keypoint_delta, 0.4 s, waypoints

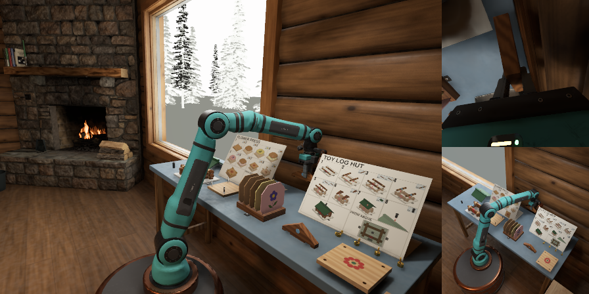R 481 429 1307, 0 100 1, 84 0 54, 23. Base. Camera 540, 1 21 98, 100 -3 0

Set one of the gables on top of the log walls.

R468345522520500512481500488
